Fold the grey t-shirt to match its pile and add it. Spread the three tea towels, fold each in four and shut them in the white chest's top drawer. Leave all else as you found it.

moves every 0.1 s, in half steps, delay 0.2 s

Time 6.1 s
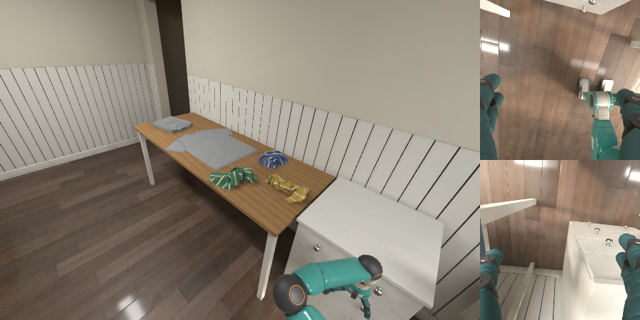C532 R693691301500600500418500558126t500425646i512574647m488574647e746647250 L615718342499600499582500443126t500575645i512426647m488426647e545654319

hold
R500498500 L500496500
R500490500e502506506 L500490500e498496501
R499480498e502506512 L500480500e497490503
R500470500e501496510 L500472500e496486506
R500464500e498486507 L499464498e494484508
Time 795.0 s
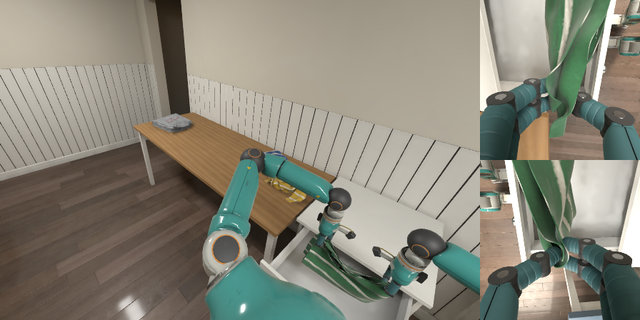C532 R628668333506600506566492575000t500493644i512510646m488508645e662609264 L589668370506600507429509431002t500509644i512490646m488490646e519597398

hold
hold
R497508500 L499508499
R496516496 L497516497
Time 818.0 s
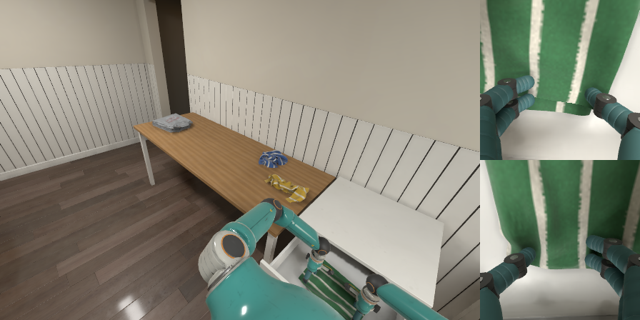C532 R636749346500600501569499572056t500463645i512537647m488537647e649654281 L598750383501600501430501428057t500537645i512464647m488463647e538646390

R483504483 L478504480
R483504483 L478506480m500502500
R485506481 L479504481
R488506484i500499499 L482504484
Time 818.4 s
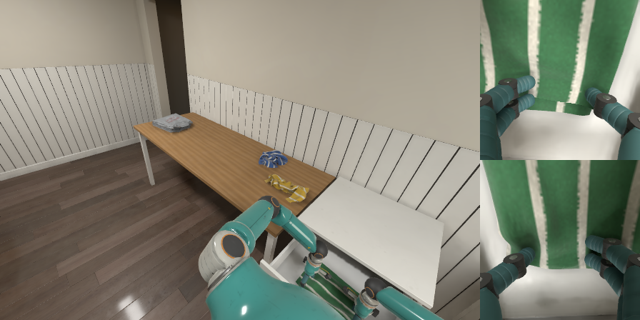C532 R632749342500600501569499572057t500463645i512536647m488536647e650654279 L594750378501600501430501428056t500537645i512465647m488463646e536645392

R490504487m500500499 L488506487
R492504491 L490506490m500501501
Rt500498501 Li500500501
Lt500501501i500499500
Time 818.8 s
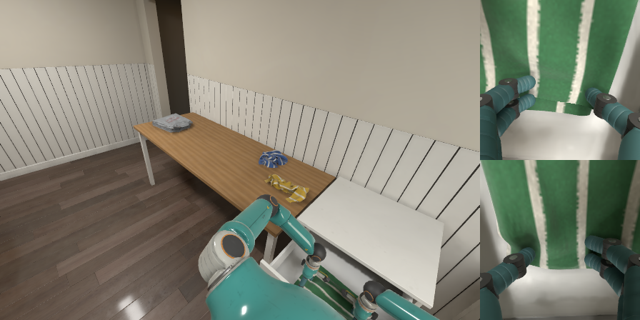C532 R630749340500600500569500572056t500463645i512536646m488536646e651654277 L592750376501600501430501428056t500537645i512465647m488464646e535645392

hold
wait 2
R500488497i500500501 L496490498m500502500
R500470497m500500501 L496472498
R501450501t500499500 L500452503
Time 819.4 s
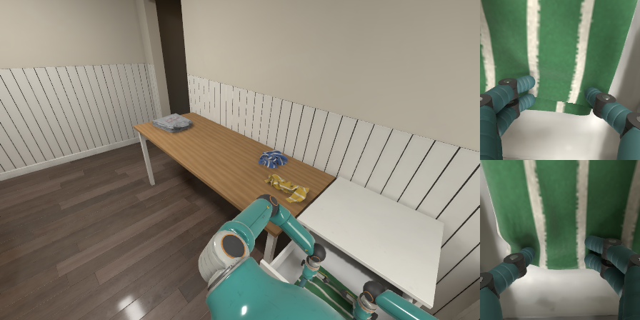C532 R630749340500600500569500572056t500463646i512536646m488536646e652654277 L591749375501600500430501428056t500537646i512464647m488464647e535644393

R499440501t500501500 L501440501t500499500m500499500
R500434500500496500500 L500434500499492501500t500499499
R501434501500490500500 L501432501499484501500
R506432500499484501500e516452496 L501432507500474503500
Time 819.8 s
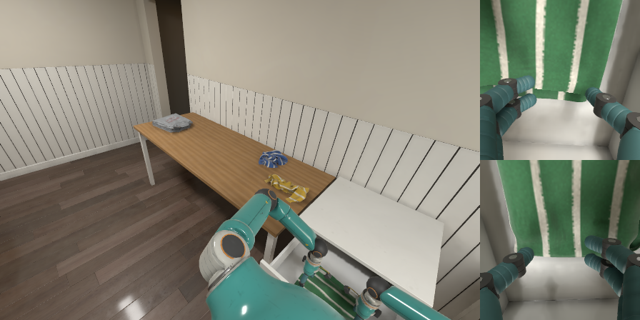C532 R630740340500600500569500572058t500461646i512536647m488536647e654648276 L591740375501600500430501428056t500538646i512464647m488465647e533638395

R510432499499478501500 L503430511499466501500
R513432499500476500500t500501499 L502432517499462501500
R516436496497476500500 L499436520499462501500
R518438496497476500500 L497438520500464500500
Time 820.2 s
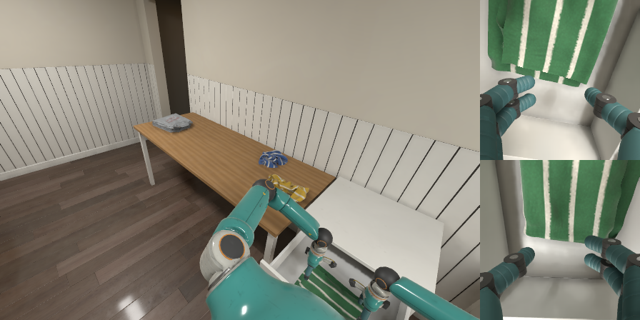C532 R632723340500600501559499581057t500462646i512536647m488536647e659636273 L592723377500600500448500415056t500537645i512464647m488464647e529626398

R516442493499474501500 L495440518500464500500
R514444489500474500500 L493444515499462501500
R513446488500474500500 L490446512499462501500
R515448486499472501500 L485448514500464500500e479462504
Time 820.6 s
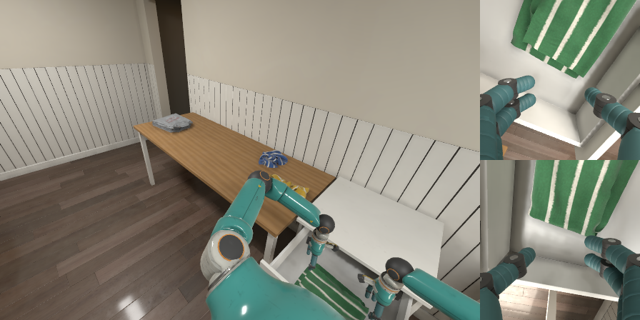C532 R635711339500600500544500590056t500463645i512536647m488536647e661630271 L591711381500600500470500405056t500537645i512464647m488464647e526620400

R516450485499472501500 L483450517501464501500
R519452482500472500500e508464476 L483452519499464501500
R517454481500472500500 L481454518499462501500
R519454479500472500500 L480454519500462500500
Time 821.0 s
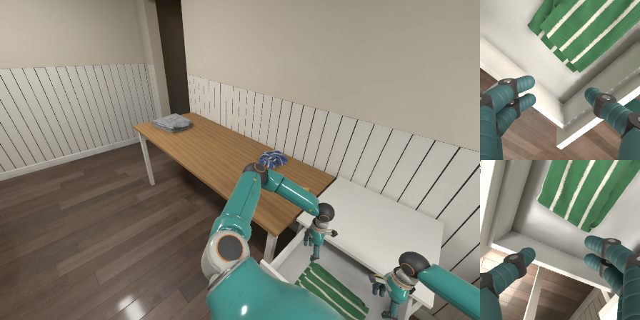C532 R639698335500600500522500597056t500463645i512536647m488536647e663621265 L588698385499600500501500400056t500537645i512464647m488464647e519611401

R520458478499474501500 L478458521500464500500
R520462481499476501500 L480462522500468500500
R519470482500478500500 L483468519500472500500
R515478486499484499500 L485478514499478501500
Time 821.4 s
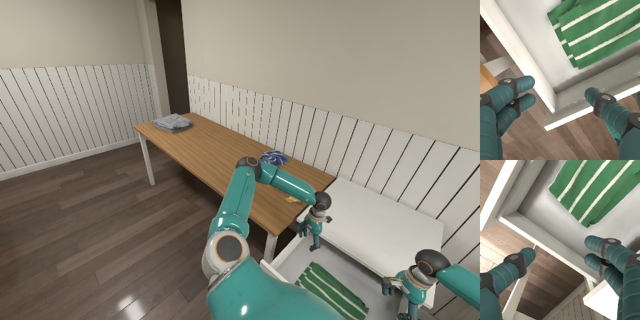C532 R644688331500600500502500600056t500463645i512536647m488536647e665616258 L583688389500600500529500404056t500537645i512464647m488464647e512606401

R512484489499488499500 L488484511499484501500
R506492494 L494492506501490501500
L499498501
L500502500
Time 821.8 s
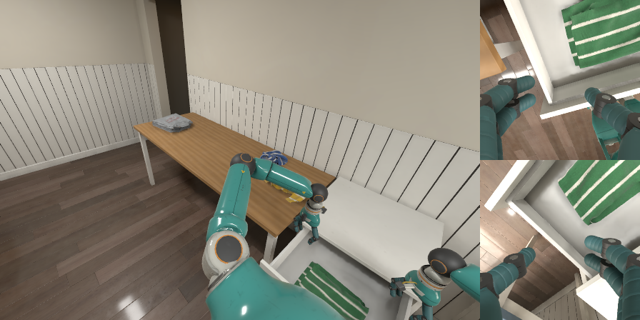C532 R646684328501600500491500600056t500463645i512536647m488536647e665614256 L581684392499600499542500409056t500537645i512464647m488464647e510604402

hold
hold
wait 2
B500502500
B500505500
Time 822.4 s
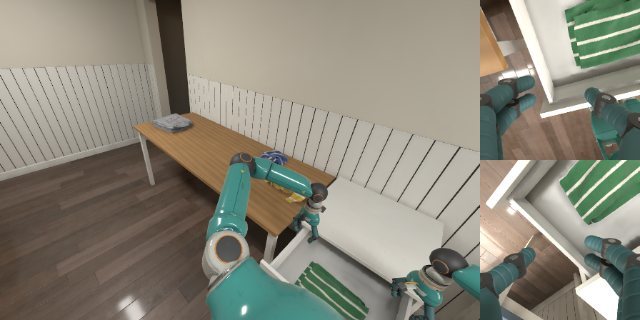C532 R646683328501600500491500600056t500463645i512536647m488536647e665614256 L580684392499600500544501410056t500537645i512464647m488464647e510604401

B500508500
R499500501 B500511500
B500513500
B500515500
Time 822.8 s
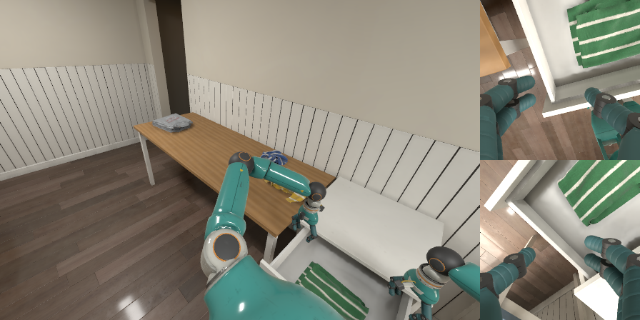C532 R645683329501600500491500600056t500463645i512536647m488536647e664614257 L579684394499600500544501410056t500537645i512464647m488464647e508604403

B500518500
B500521500
B500523499
B500525499
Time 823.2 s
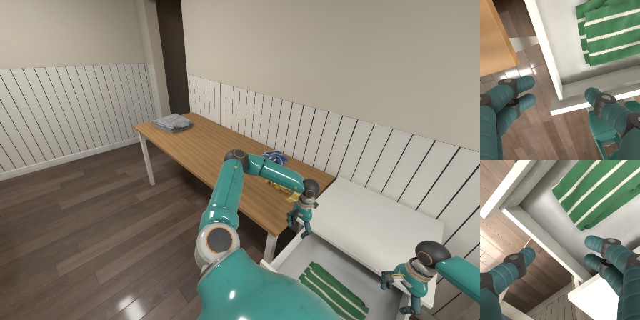C532 R640684334501600500491500600056t500463645i512536647m488536647e659614261 L574684399499600500544501410056t500537645i512464647m488464647e504604407

B500526500
B500528500
B501531500
B501533500
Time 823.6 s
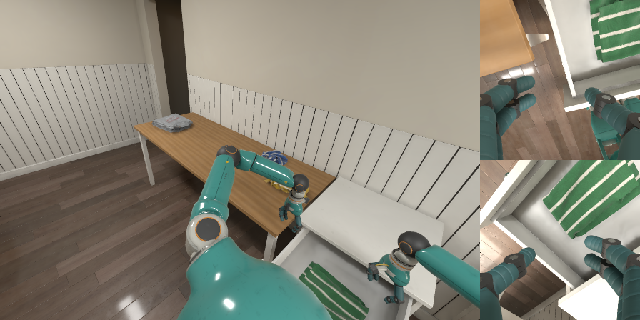C532 R631684343501600500491500600056t500463645i512536647m488536647e649614271 L565684407499600500544501410056t500537645i512464647m488464647e494604417

B500534500
B500534499
B500536499
B500537500
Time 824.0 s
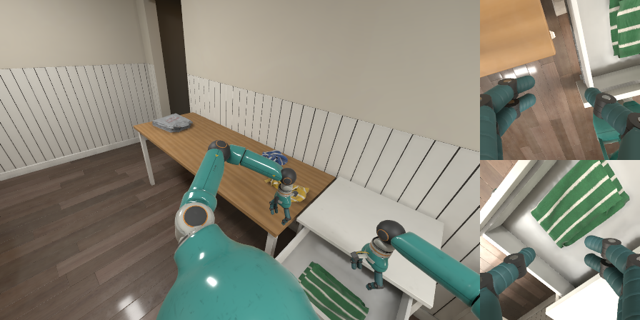C532 R621684352501600500491500600056t500463645i512536647m488536647e641614278 L555684417499600500544501410056t500537645i512464647m488464647e486604424

B500538500
B500539500
B500540499
B500540499
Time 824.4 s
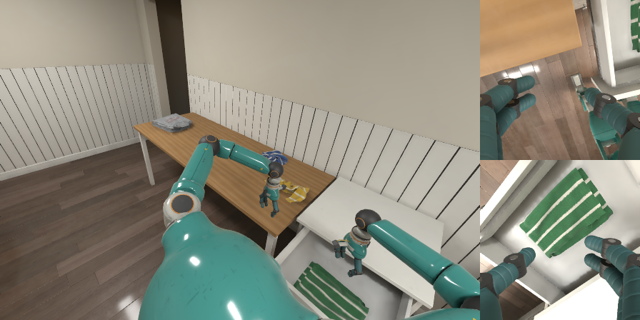C532 R608684364501600500491500600056t500463645i512536647m488536647e626614292 L542684429499600500544501410056t500537645i512464647m488464647e472604439

B501540500
B501540500
B500540500
B500540499
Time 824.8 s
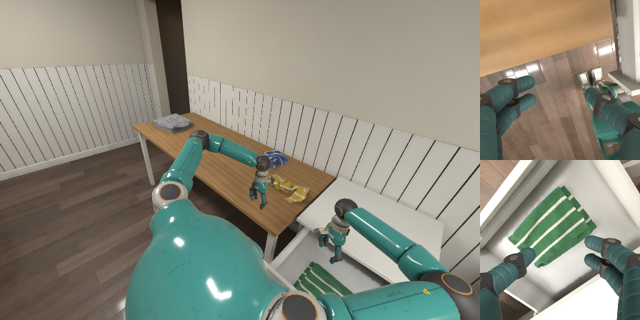C532 R596683376501600500491500600056t500463645i512536647m488536647e614614304 L530684441499600500543501410056t500537645i512464647m488464647e459604451

B500539499
B500538500
B500538500
B500537500
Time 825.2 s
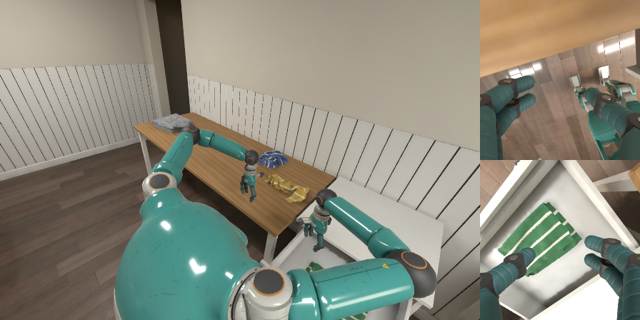C532 R583683388501600500491500600056t500463645i512536647m488536647e602614316 L518684453499600500543501410056t500537645i512464647m488464647e447604463

B500535500
B500533500
B501532499
B501531499
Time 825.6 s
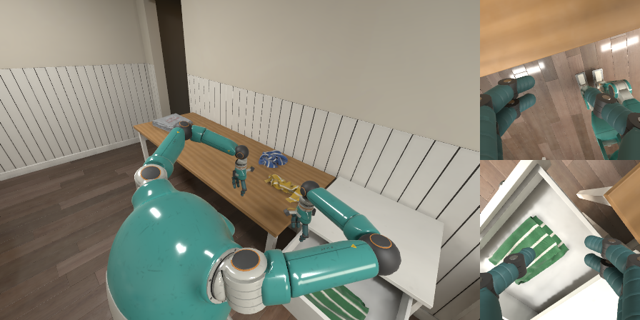C532 R573683398501600500491500600056t500463645i512536647m488536647e593614324 L508684463499600500543500410056t500537645i512464647m488464647e438604471

B500529500
B500527500
B500525500
B500522500
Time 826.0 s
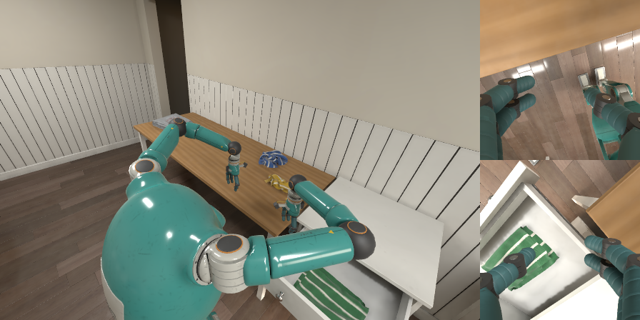C532 R563684408501600500491500600056t500463645i512536647m488536647e581614335 L498684473499600500543500410056t500537645i512464647m488464647e427604482

B500520500
B500518500
B500516500
B500513500
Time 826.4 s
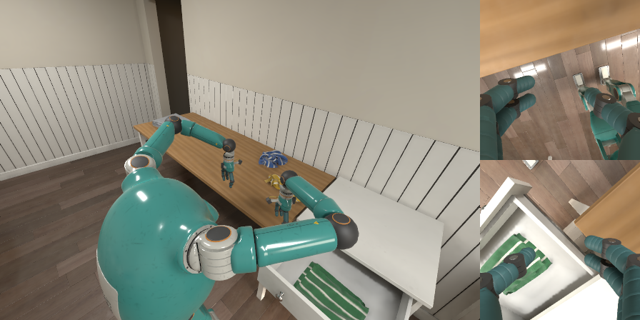C532 R558684413501600500491500600056t500463645i512536647m488536647e576614340 L492684478499600500543501410056t500537645i512464647m488464647e422604487

B500511499
B500508499
B500505500
B500503501
